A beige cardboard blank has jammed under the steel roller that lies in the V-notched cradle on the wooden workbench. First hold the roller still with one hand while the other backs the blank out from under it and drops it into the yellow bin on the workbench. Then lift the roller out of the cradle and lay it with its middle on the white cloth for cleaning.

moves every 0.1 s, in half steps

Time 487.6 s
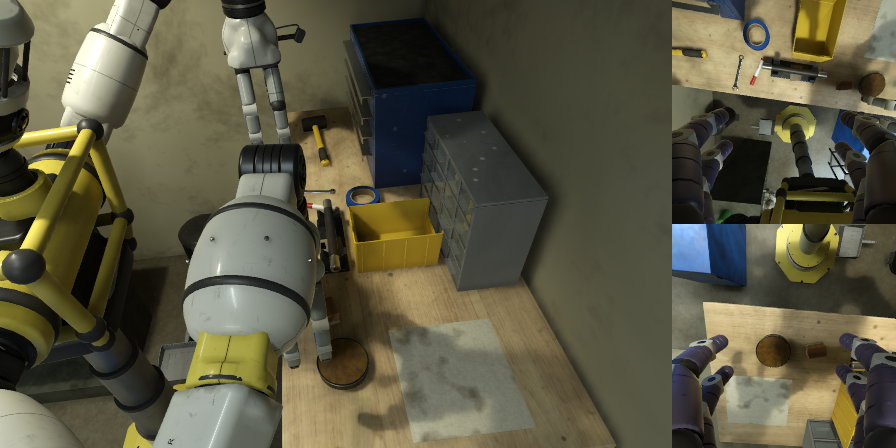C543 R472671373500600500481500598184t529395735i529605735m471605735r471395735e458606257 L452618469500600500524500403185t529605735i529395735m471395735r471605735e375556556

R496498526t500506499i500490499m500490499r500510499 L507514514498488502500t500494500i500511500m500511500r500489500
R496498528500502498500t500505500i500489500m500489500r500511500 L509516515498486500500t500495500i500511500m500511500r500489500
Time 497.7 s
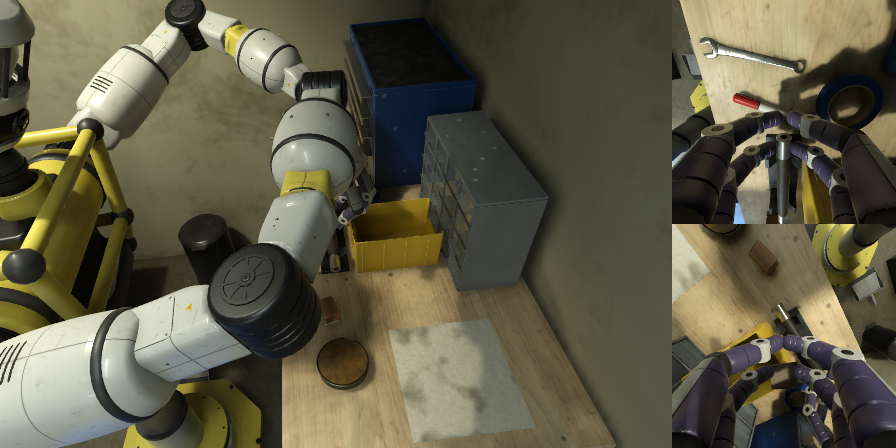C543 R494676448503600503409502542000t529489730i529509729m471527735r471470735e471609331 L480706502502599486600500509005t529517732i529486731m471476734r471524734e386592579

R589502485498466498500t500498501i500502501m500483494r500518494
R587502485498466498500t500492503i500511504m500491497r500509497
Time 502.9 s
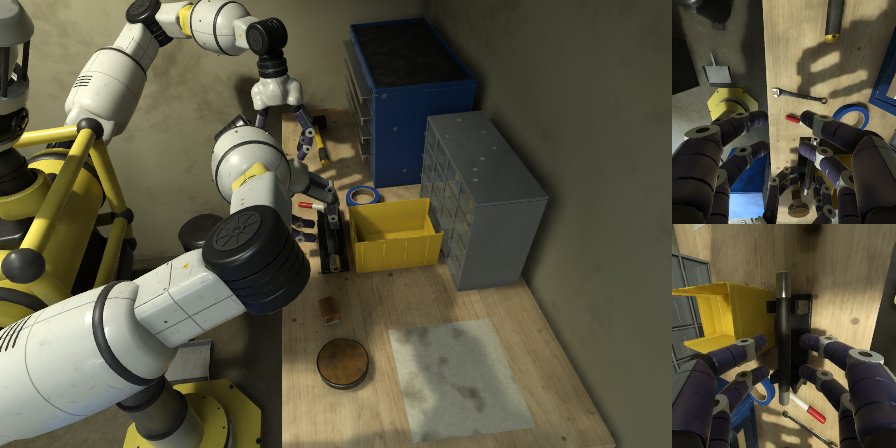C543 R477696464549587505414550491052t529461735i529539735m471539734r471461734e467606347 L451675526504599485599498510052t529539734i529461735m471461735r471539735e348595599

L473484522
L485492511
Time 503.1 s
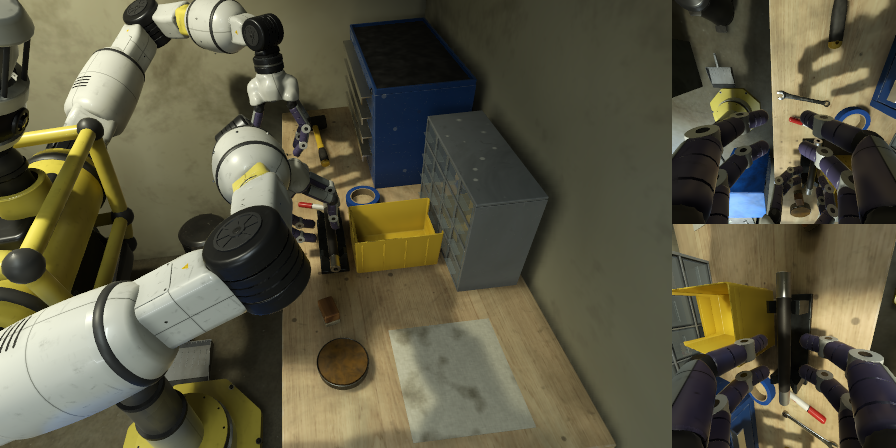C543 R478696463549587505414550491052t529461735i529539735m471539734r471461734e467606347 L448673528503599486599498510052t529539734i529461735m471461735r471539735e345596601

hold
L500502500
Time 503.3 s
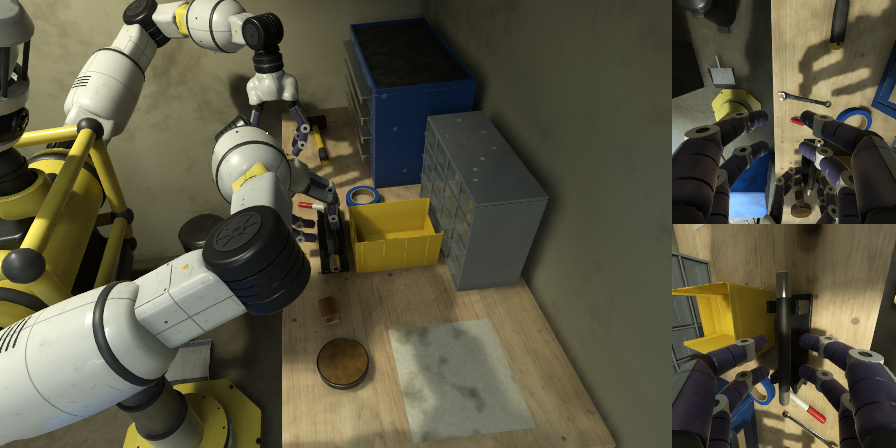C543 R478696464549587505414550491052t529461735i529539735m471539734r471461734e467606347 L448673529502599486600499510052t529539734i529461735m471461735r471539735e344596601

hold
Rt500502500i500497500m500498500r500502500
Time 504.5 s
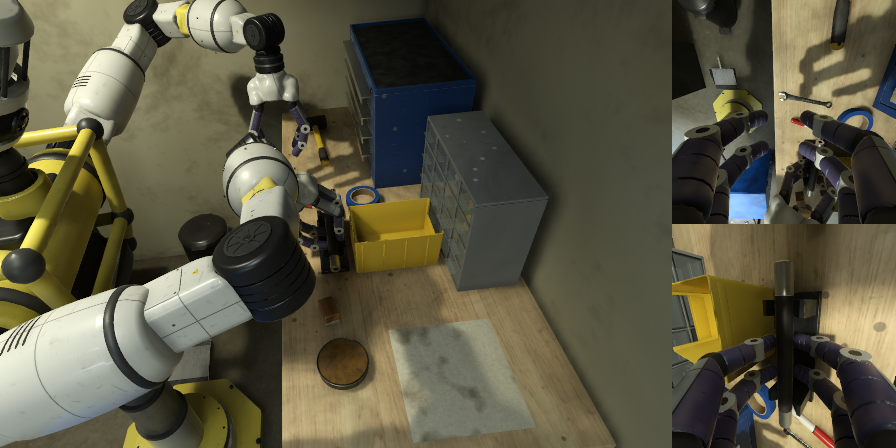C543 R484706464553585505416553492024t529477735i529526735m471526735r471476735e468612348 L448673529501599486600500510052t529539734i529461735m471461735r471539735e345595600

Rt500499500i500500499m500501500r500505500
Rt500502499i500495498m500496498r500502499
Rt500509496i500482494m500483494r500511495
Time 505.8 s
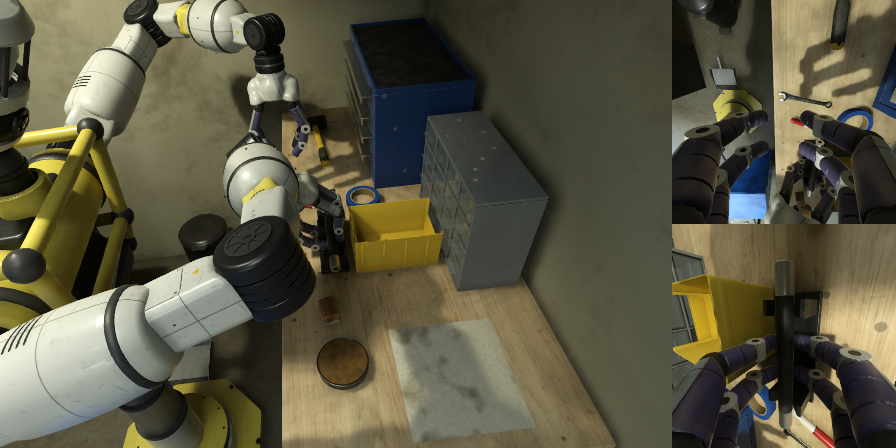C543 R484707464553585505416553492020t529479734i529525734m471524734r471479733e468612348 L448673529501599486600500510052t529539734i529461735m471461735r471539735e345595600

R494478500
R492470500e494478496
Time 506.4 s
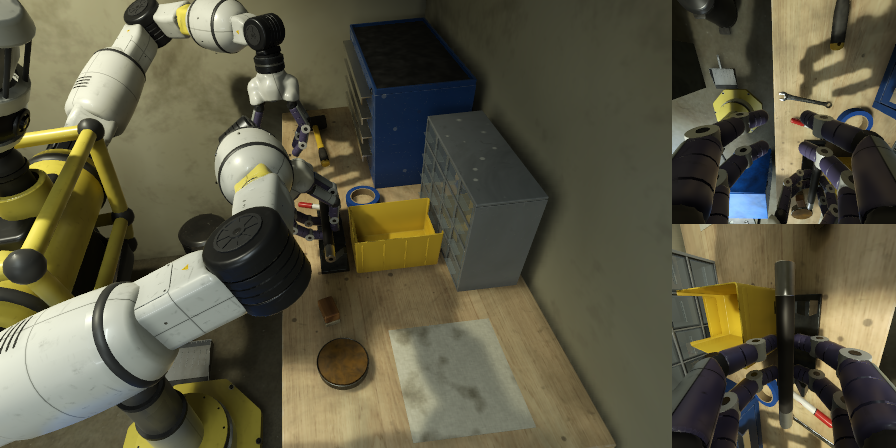C543 R482694463551586505414551492020t529480733i529525734m471525734r471480733e467606346 L448673529501599486600500510052t529539734i529461735m471461735r471539735e345596600

R518410467499500524500
R535412450498500530500t500518492i500468486m500470487r500525489e510484436
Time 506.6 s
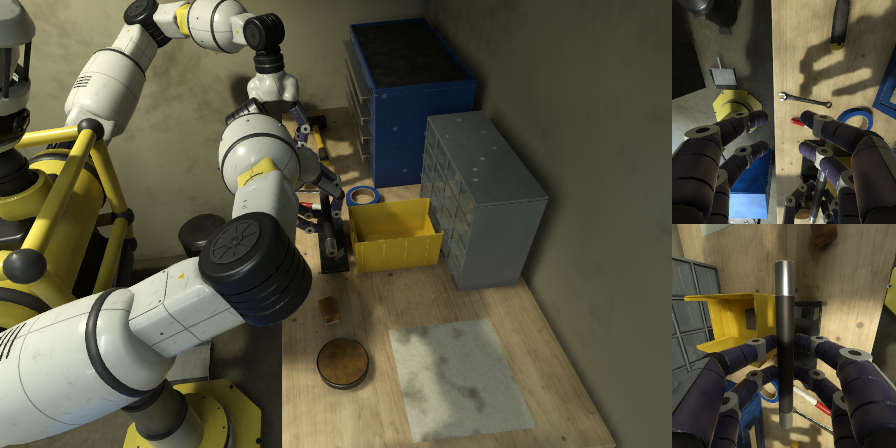C543 R484685459542591505410542491020t529480733i529525734m471525734r471480733e467604340 L448673529502599486600500510052t529539734i529461735m471461735r471539735e345596600

R546424437496500528500e510488430
R557444423499500520500e513498423
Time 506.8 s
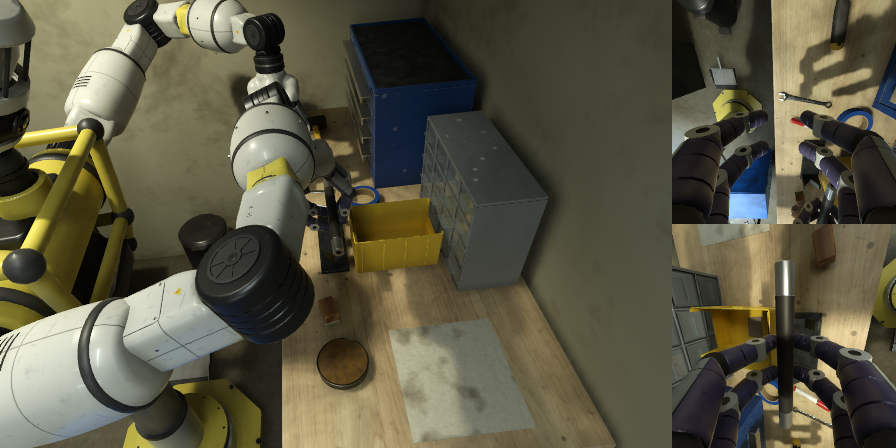C543 R489678452532595504406533490020t529480733i529525734m471525734r471479733e469602333 L448673529502599486600500510052t529539734i529461735m471461735r471539735e345596600

R561470417499502514500e513506419
R565488412497502510500e511510420
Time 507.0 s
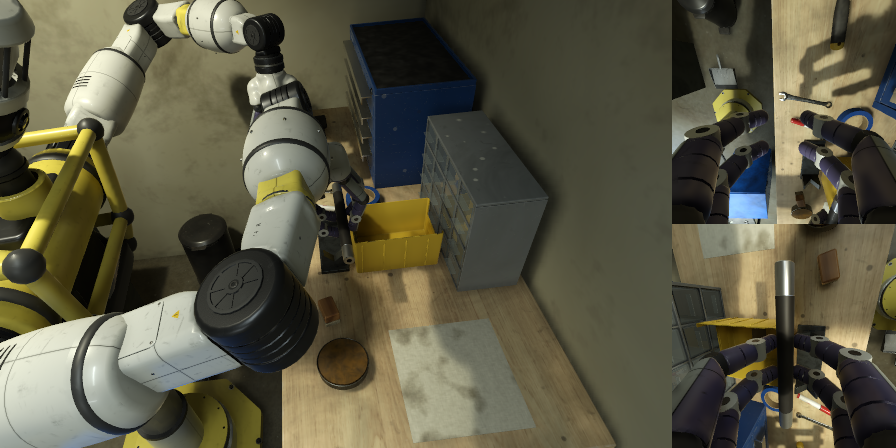C543 R496676442528596503404528491020t529480733i529525734m471525734r471479733e470604324 L448673529502599486600500510052t529539734i529461735m471461735r471539735e345596601

R563492414498500508500e508514424
R559494413500500508500e506514426
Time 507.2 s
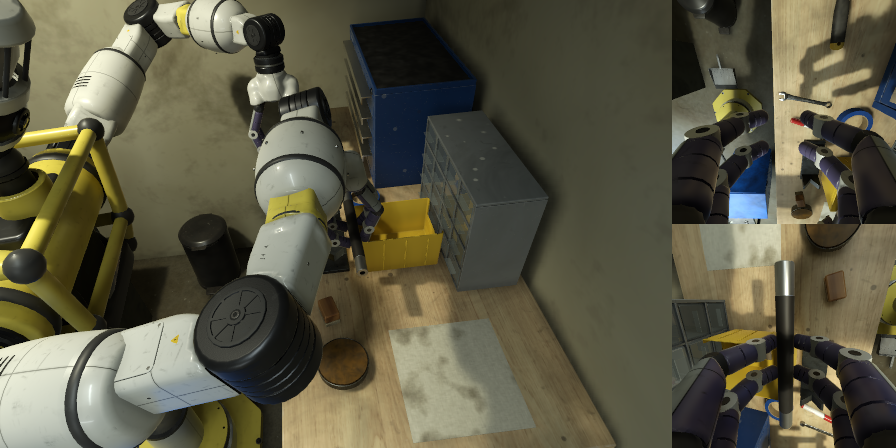C543 R503677432524597503404525490020t529480733i529525734m471525734r471479733e472606315 L448673529502599486600500510052t529539734i529461735m471461735r471539735e345596601

R561494413500502508500e502510430
R563494414498502508500e500510436
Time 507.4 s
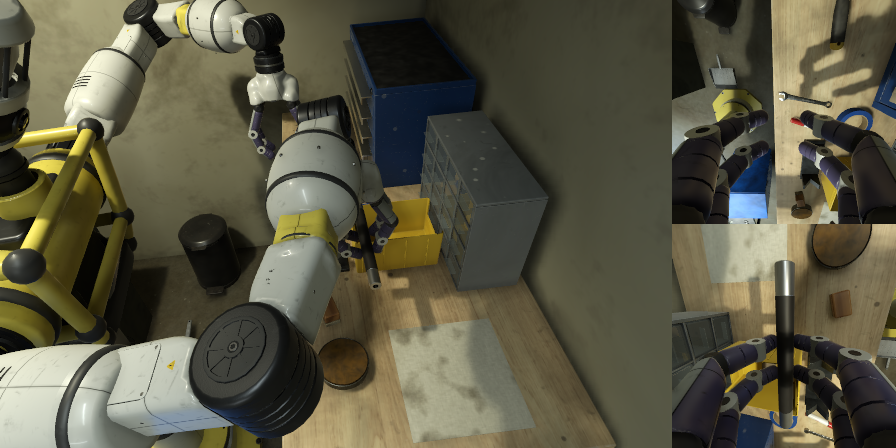C543 R509677423521598503403521490020t529480733i529525734m471525734r471479733e472608306 L448673528502599486600500510052t529539734i529461735m471461735r471539735e345596601

R563496414498502508500e499514442
R563494412498502508500e497512444
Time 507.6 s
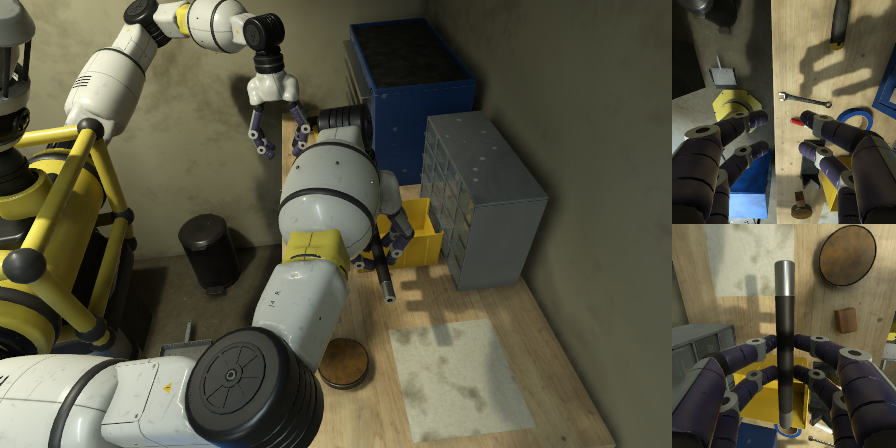C543 R516677413518598503402518490020t529480733i529525734m471525734r471479733e472610299 L448673529502599486600500510052t529539734i529461735m471461735r471539735e345596601

R563494412498500508500e495510448
R561494415498500506500e495508452
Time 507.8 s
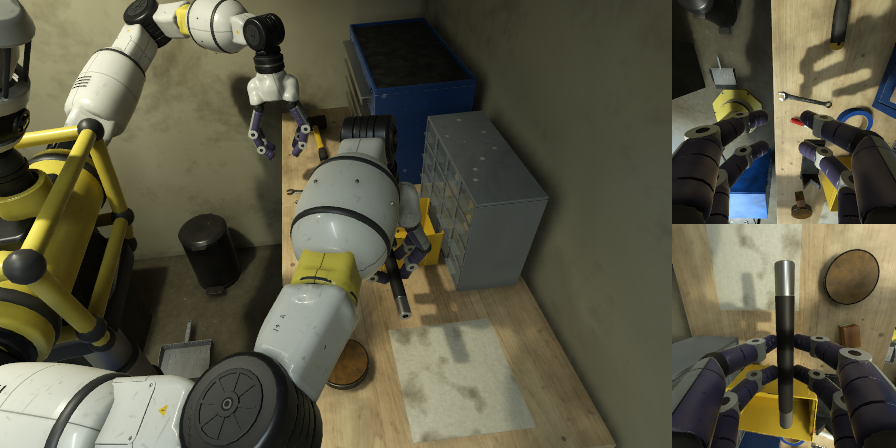C543 R524678403514599502402514490020t529480733i529525734m471525734r471479733e472612293 L448673529502599486600500510052t529539734i529461735m471461735r471539735e345596600

R563494414498502506500e494508458
R561494415498502508500e494506464
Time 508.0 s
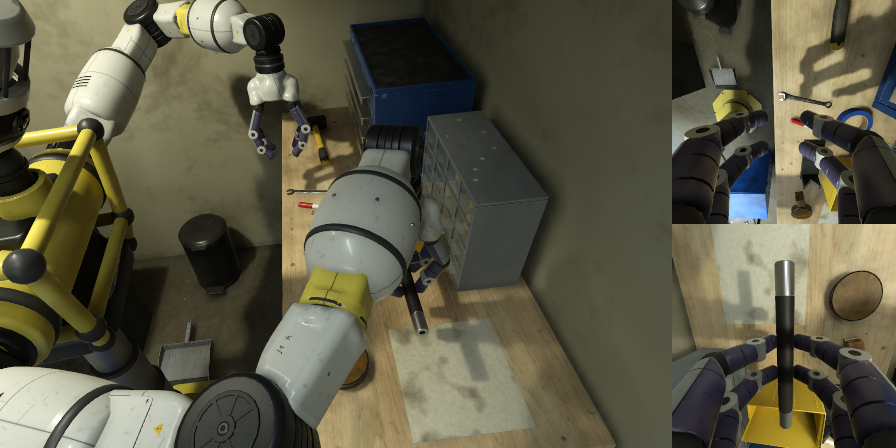C543 R531678394511599502401511490020t529480733i529525734m471525734r471479733e471613288 L448673529502599486600500510052t529539734i529461735m471461735r471539735e345596600

R561494415498502508500e494506468
R561494415498500506500e496506474
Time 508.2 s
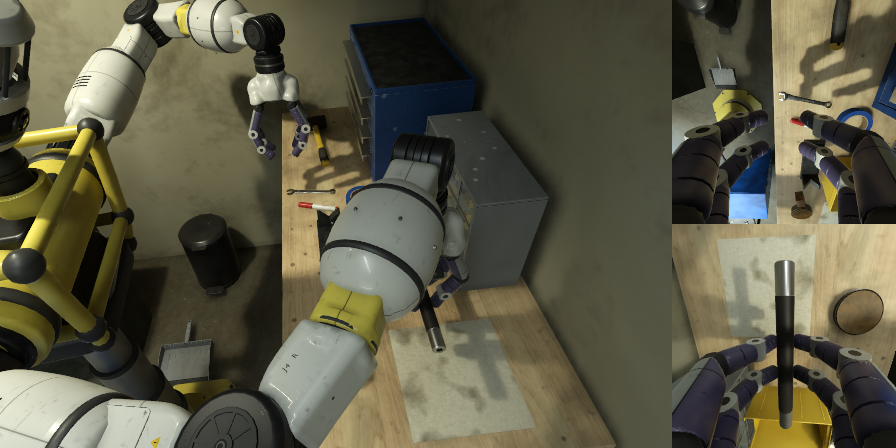C543 R537678384507600502401507490020t529480733i529525734m471525734r471479733e471615284 L448673529502599486600500510052t529539734i529461735m471461735r471539735e345595600

R561496415498500506500e495506478
R563502414498502506500e497508482
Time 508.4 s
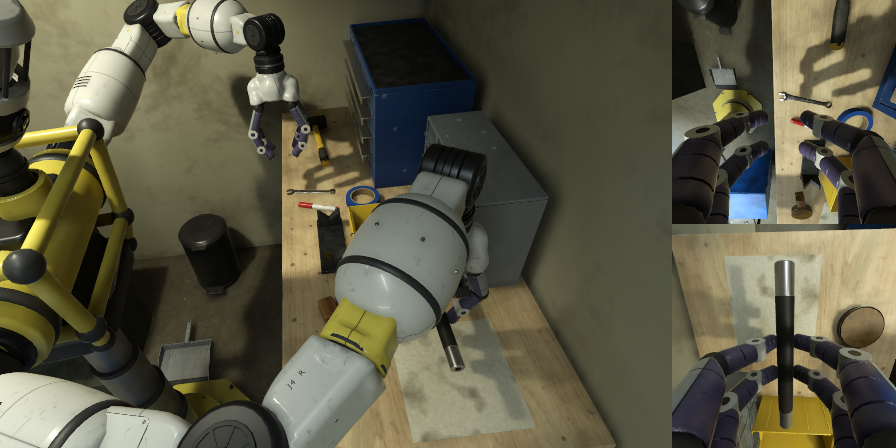C543 R544679375504600502401504490020t529480734i529525734m471525734r471479733e471616282 L448673529502599486600500510052t529539734i529461735m471461735r471539735e345596600

R561510419498502506500e499510488
R550536429496500504500e501520488
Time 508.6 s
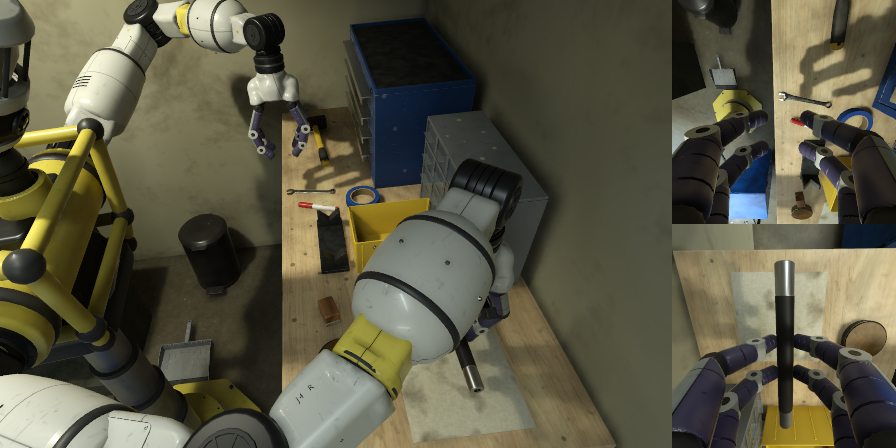C543 R551682366500600502400500490020t529480734i529525734m471525734r471479733e471618280 L448673528502599486600500510052t529539734i529461735m471461735r471539735e345596600

R539562446496500502500e501532486
R522582469e503538486
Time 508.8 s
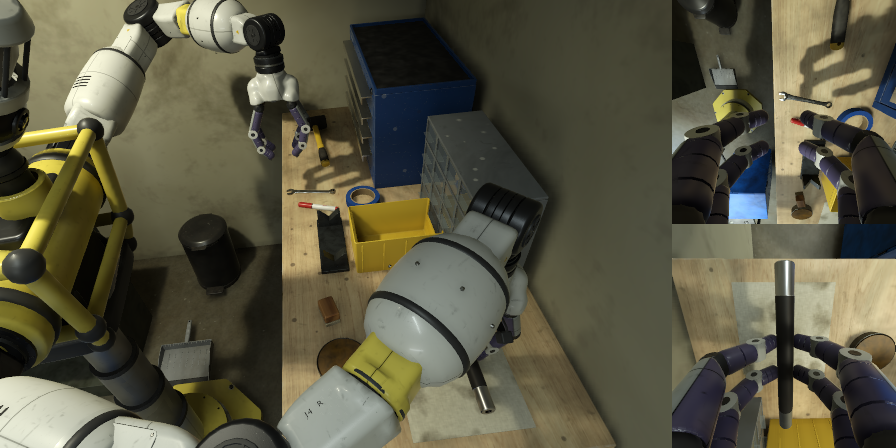C543 R555691360498600501401498490020t529479734i529525734m471525734r471479733e471622279 L448673529501599486600500510052t529539734i529461735m471461735r471539735e345595600

R509584488e499536482
R498572502e501528488
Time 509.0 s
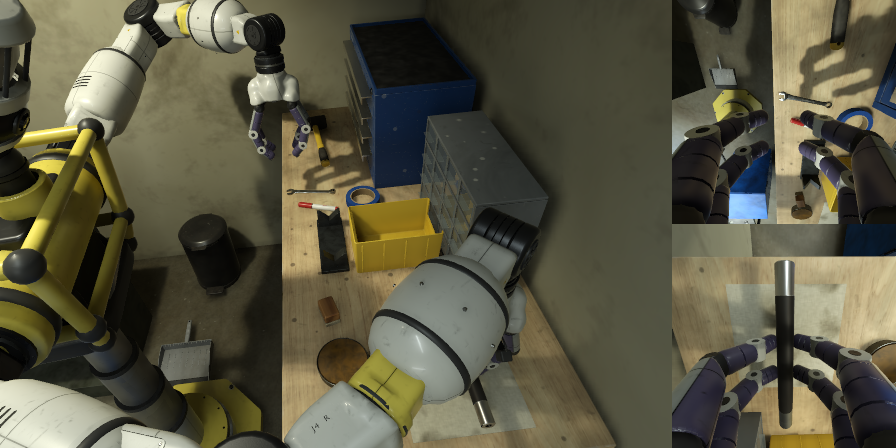C543 R555701359499600500401499490020t529479734i529525734m471525734r471479733e471627278 L448673528501599486600500510052t529539734i529461735m471461735r471539735e345596600

R496556504i500469487r500526488e500522492
R498540504e500520494
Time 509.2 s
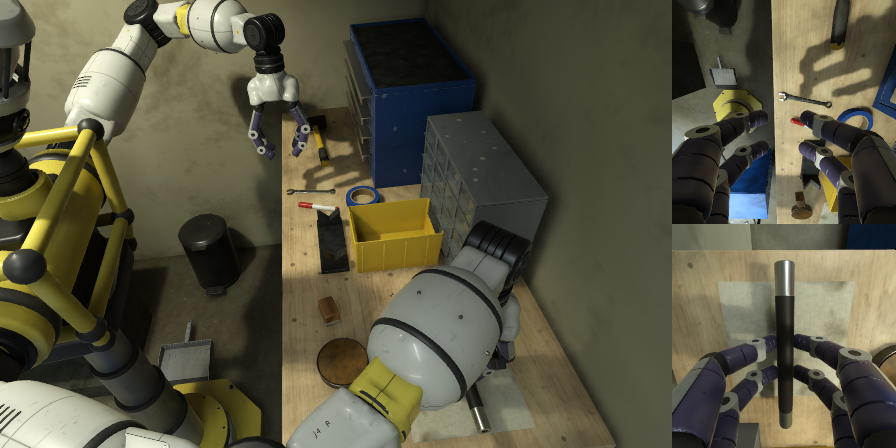C543 R555708360499600500400499490020t529480734i529525734m471525734r471479733e472630277 L448673529501599486600500510052t529539734i529461735m471461735r471539735e345596600

R500530502e500514496
R498522502e498512494
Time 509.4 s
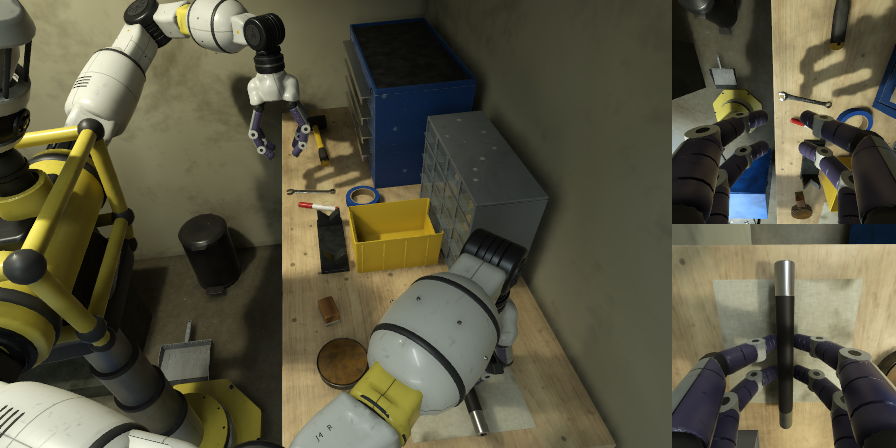C543 R555712360500600499400500490020t529480734i529525734m471525734r471479733e472632277 L448673528501599486600500510052t529539734i529461735m471461735r471539735e345596600

R498514502e498512494
R500504502e498504496
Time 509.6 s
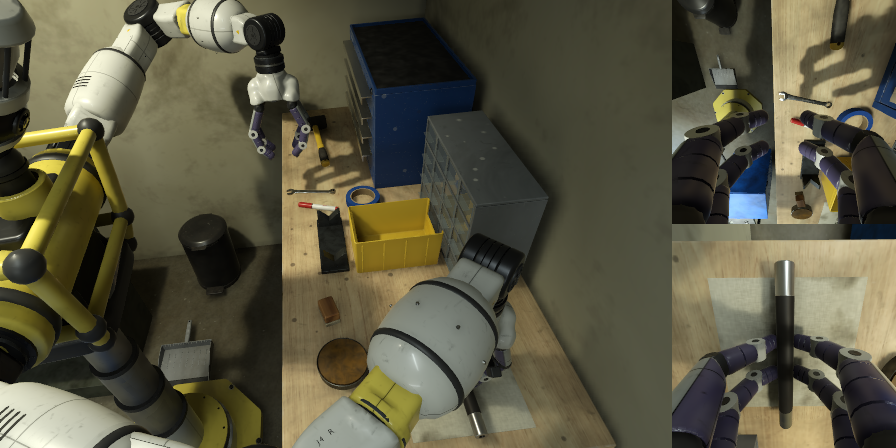C543 R555714360500600500400500490020t529480734i529525734m471525734r471479733e472633276 L448673529501599486600500510052t529539734i529461735m471461735r471539735e345596600

Re498498498
hold
hold
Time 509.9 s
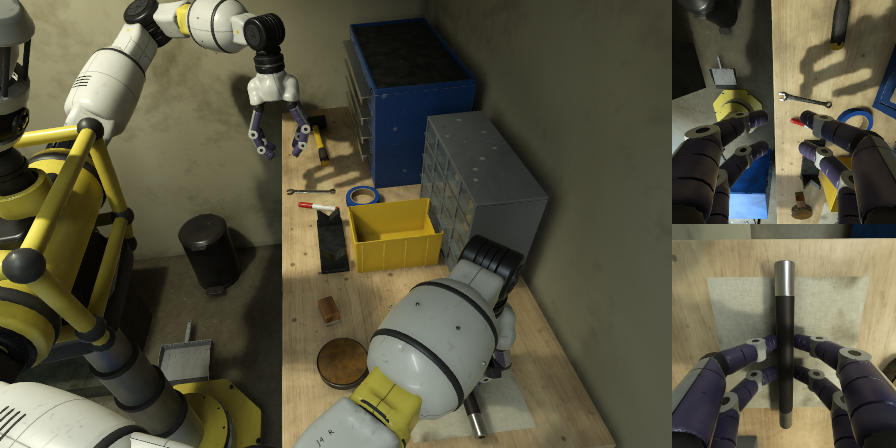C543 R555714360500600500400500490020t529480734i529525734m471525734r471479733e472634276 L448673529501599486600500510052t529539734i529461735m471461735r471539735e345595600

R498498500t500509497i500484495m500485495r500514495
Rt500499500i500499500m500499500r500501500
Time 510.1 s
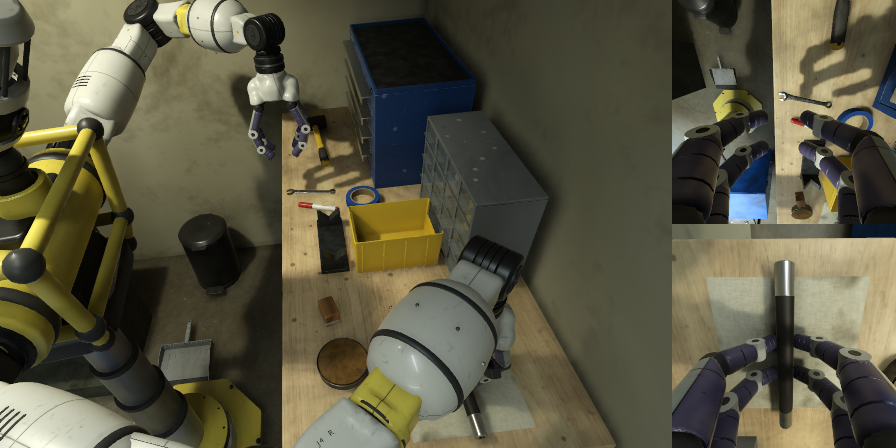C543 R555715360500600500400500490021t529479734i529525735m471525734r471478734e472634276 L448673529501599486600500510052t529539734i529461735m471461735r471539735e345595600

Rt500498500i500502500m500502500r500498500
Rt500497499i500504499m500504499r500497499
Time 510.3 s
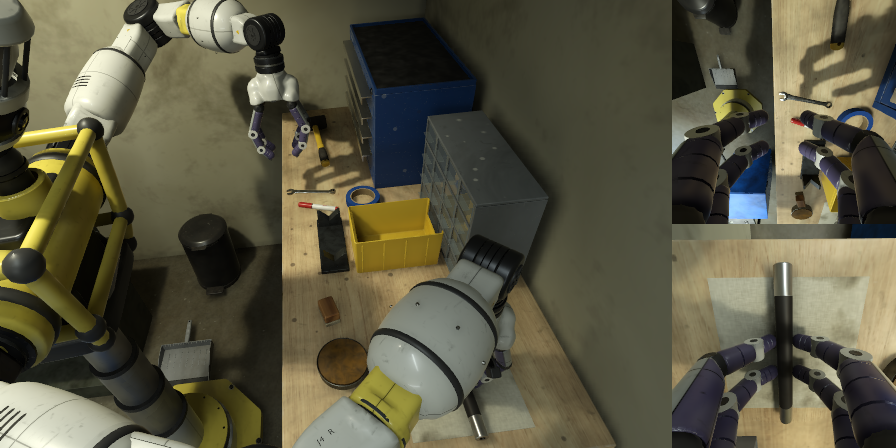C543 R555714360500600500400500490026t529476734i529527735m471528735r471476734e472634276 L448673529501599486600500510052t529539734i529461735m471461735r471539735e345595600

Rt500491499i500510499m500510499r500490499
Rt500485500i500514500m500514500r500485500
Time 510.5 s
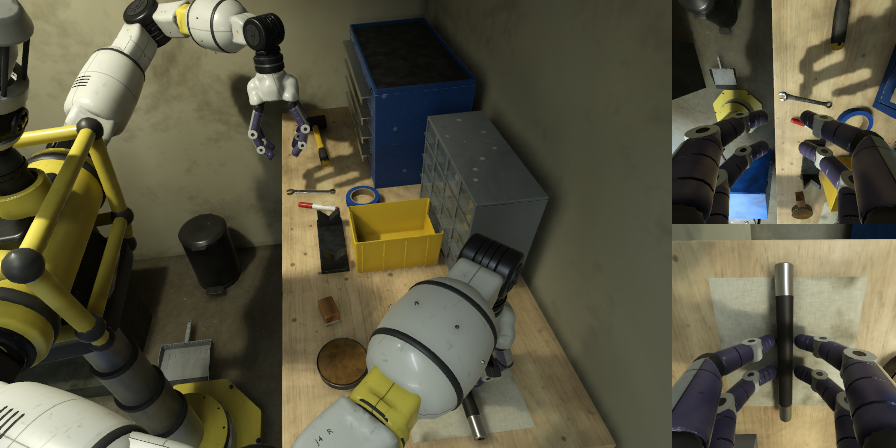C543 R555714360500600500400500490036t529470734i529532734m471533734r471471733e472633276 L448673529501599486600500510052t529539734i529461735m471461735r471539735e345595600

Rt500488501i500509501m500509501r500488501
Rt500495501m500503501
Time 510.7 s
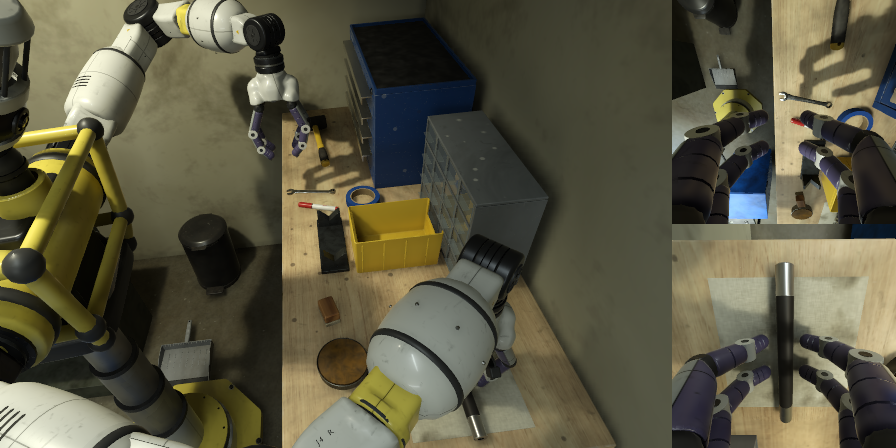C543 R555714360500600500400500490051t529462734i529539735m471539735r471463734e472634276 L448673529501599486600500510052t529539734i529461735m471461735r471539735e345595600

Ri500499500m500499500
hold
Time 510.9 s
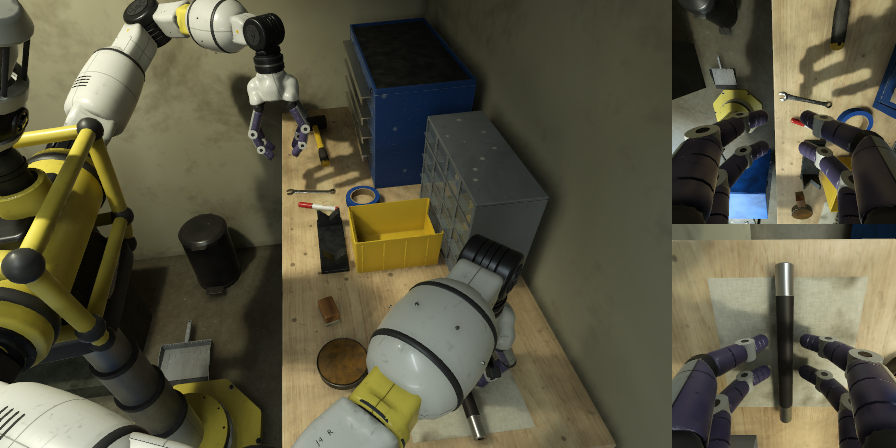C543 R555714360500600500400500490051t529462735i529539735m471539735r471462734e472634276 L448673529501599486600500510052t529539734i529461735m471461735r471539735e345595600

R500490500
R500472500
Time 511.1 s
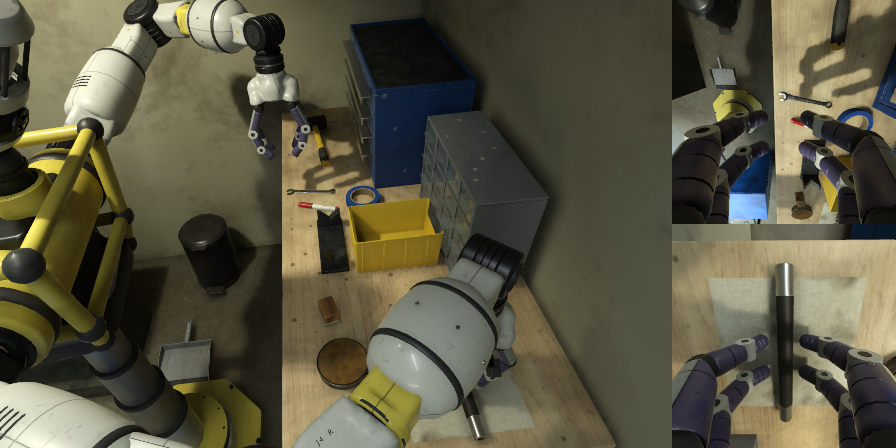C543 R555713360500600500400500490051t529462735i529538735m471538734r471462734e472633276 L448673529501599486600500510052t529539734i529461735m471461735r471539735e345595600

R498450500e498474502
R496436500e496464502
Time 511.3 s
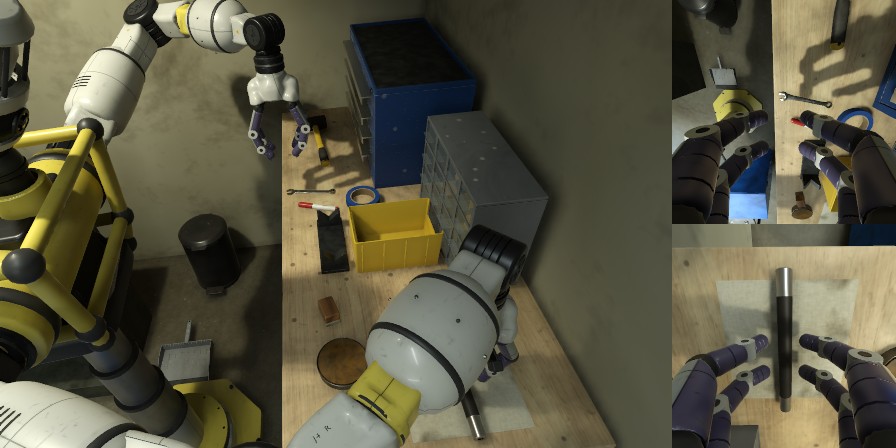C543 R555707360500600500400500490051t529462735i529538735m471538734r471462734e472631276 L448673529501599486600500510052t529539734i529461735m471461735r471539735e345595600

R484426499e492462494
R466422498e489462483
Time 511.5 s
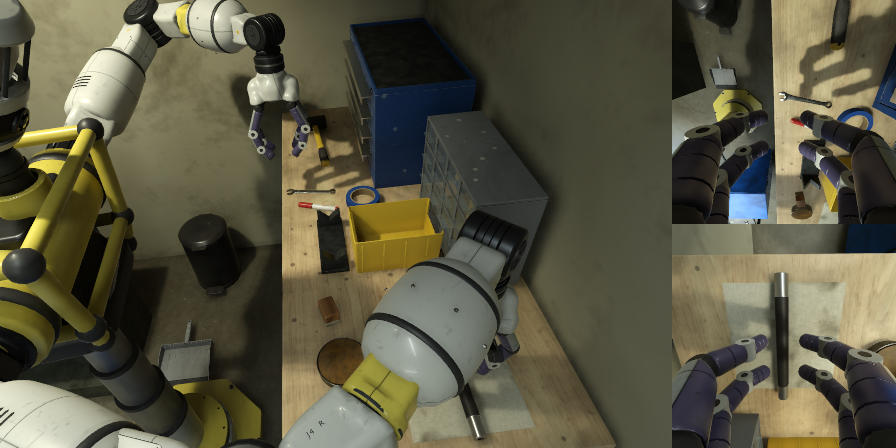C543 R552698360501600500400501490050t529462735i529538735m471538734r471462734e471627275 L448673529501599486600500510052t529539734i529461735m471461735r471539735e345596600

R454426495e485464475
R450438495
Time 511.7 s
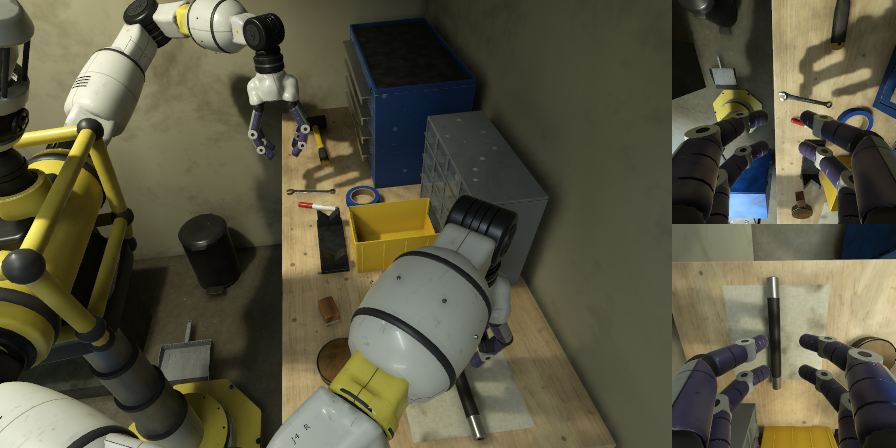C543 R547690359502600500400502490050t529462735i529538735m471538734r471462734e469623272 L448673529502599486600500510052t529539734i529461735m471461735r471539735e345596600

R454450495
R464462496
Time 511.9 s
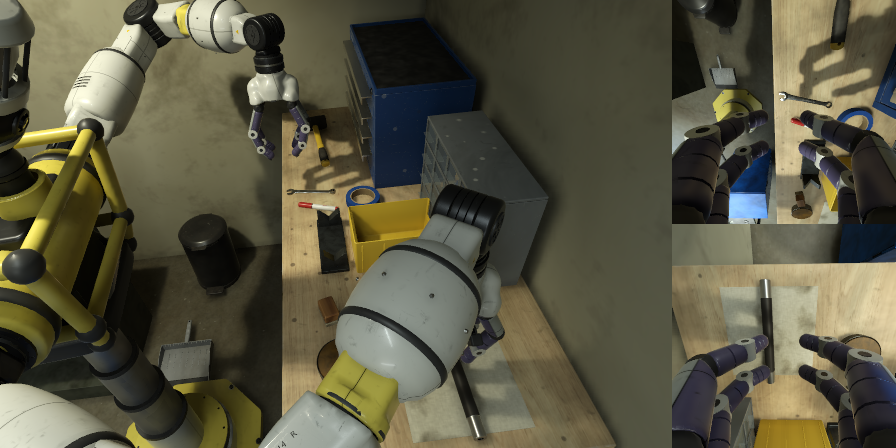C543 R542685359502600500400502490050t529462735i529538735m471538734r471462734e467620269 L448673529502599486600500510052t529539734i529461735m471461735r471539735e345596600

R476476497
R490490499
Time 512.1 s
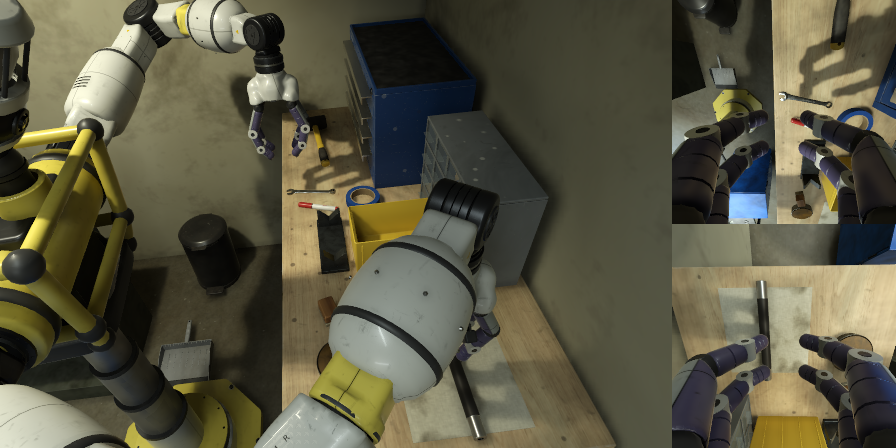C543 R540683358502600500400501490050t529462735i529538735m471538734r471462734e467619267 L448673529502599486600500510052t529539734i529461735m471461735r471539735e345596600

hold
hold
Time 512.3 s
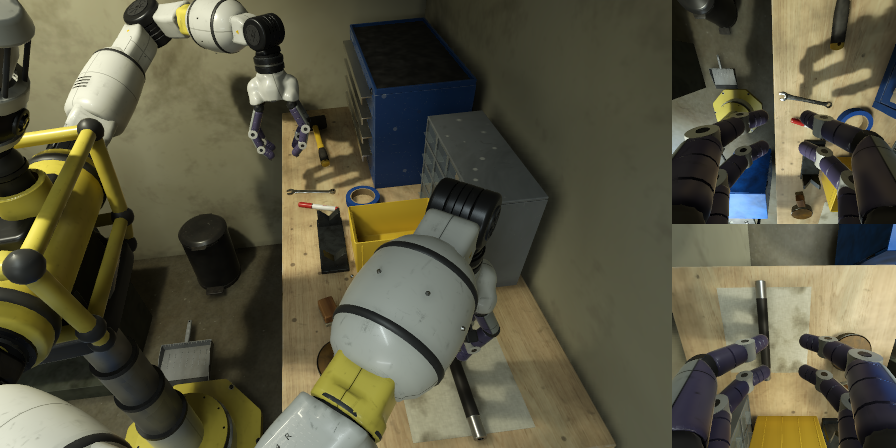C543 R540683359500600500400500490050t529462735i529538735m471538734r471462734e467619268 L448673529501599486600500510052t529539734i529461735m471461735r471539735e345596600

hold
hold
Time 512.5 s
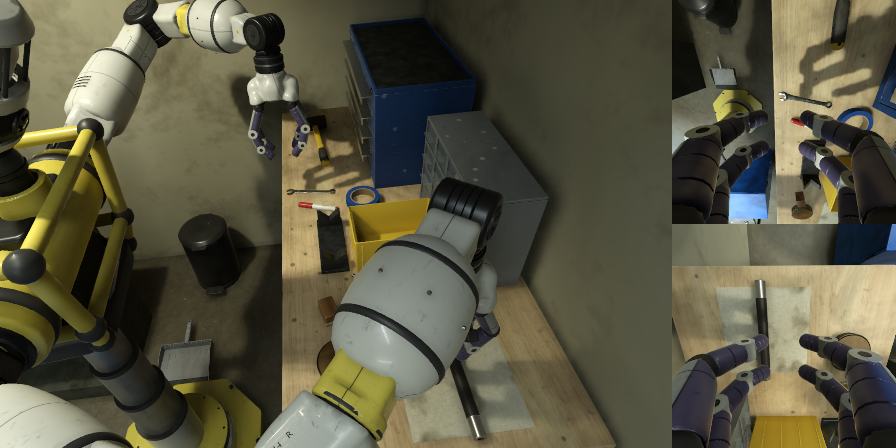C543 R540683359500600500400500490050t529462735i529538735m471538734r471462734e467619268 L448673529501599486600500510052t529539734i529461735m471461735r471539735e345596600

R500504498
hold
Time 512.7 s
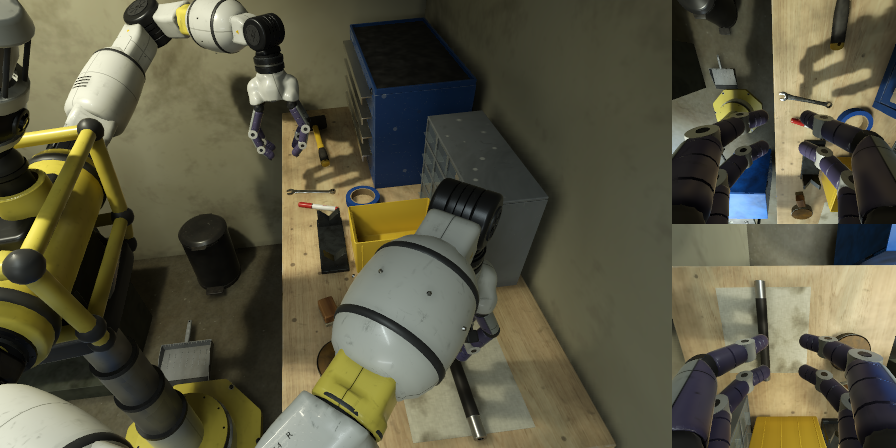C543 R540683358500600500400500490050t529462735i529538735m471538734r471462734e467619268 L448673529501599486600500510052t529539734i529461735m471461735r471539735e345596600

hold
hold
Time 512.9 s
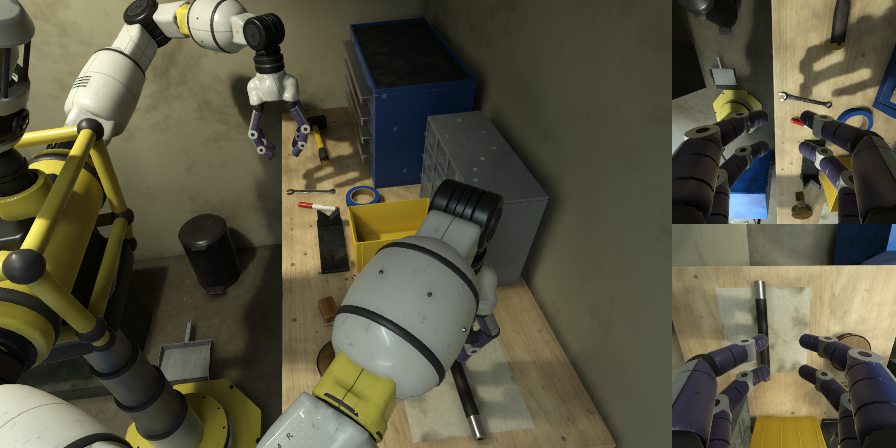C543 R540683358500600500400500490050t529462735i529538735m471538734r471462734e467619268 L448673529501599486600500510052t529539734i529461735m471461735r471539735e345596600

hold
hold
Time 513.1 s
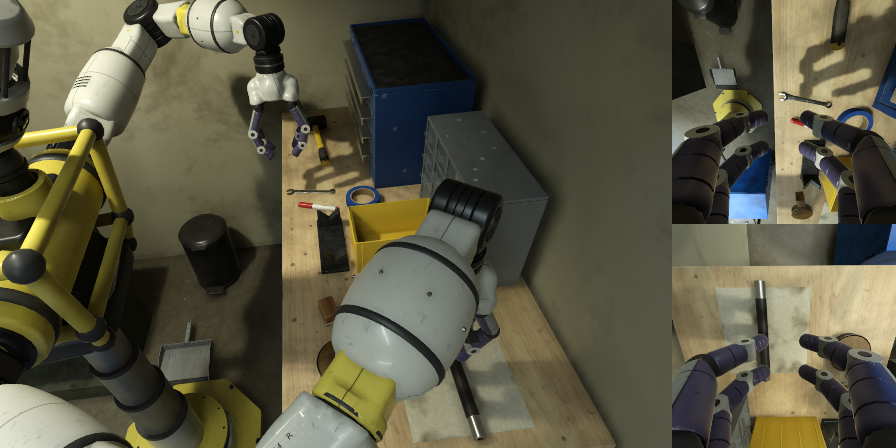C543 R540683358500600500400500490050t529462735i529538735m471538734r471462734e467619268 L448673529501599486600500510052t529539734i529461735m471461735r471539735e345596600

hold
hold
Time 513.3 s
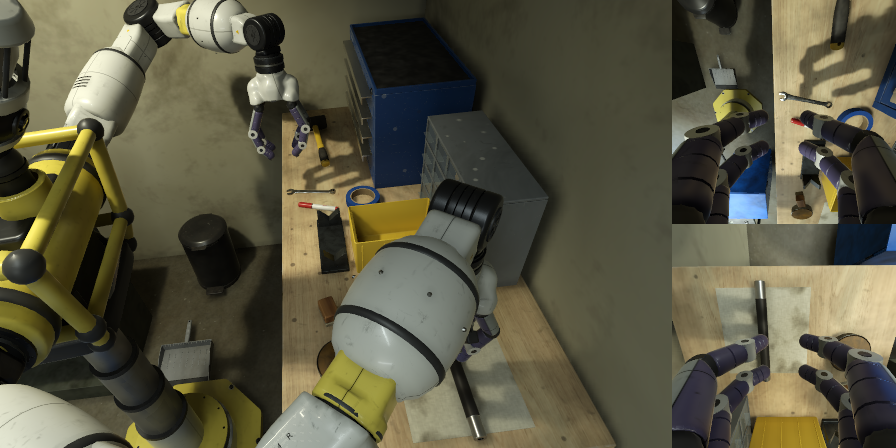C543 R540683358500600500400500490050t529462735i529538735m471538734r471462734e467619268 L448673529501599486600500510052t529539734i529461735m471461735r471539735e345596600

hold
hold
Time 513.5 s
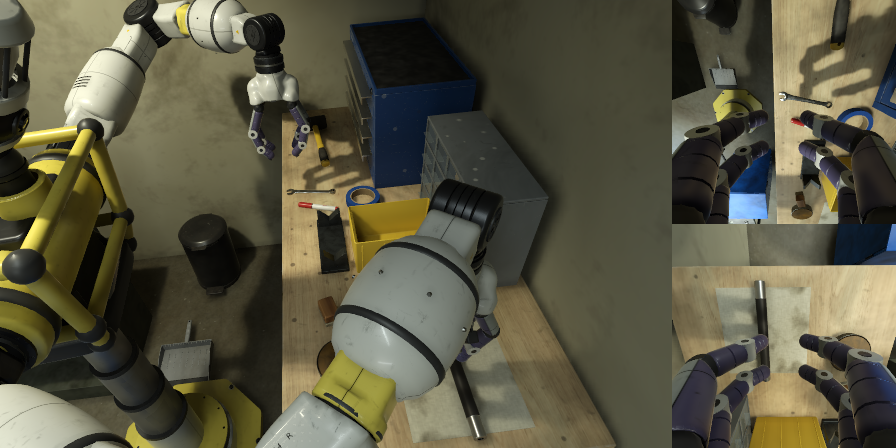C543 R540683358500600500400500490050t529462735i529538735m471538734r471462734e467619268 L448673529501599486600500510052t529539734i529461735m471461735r471539735e345596600

done
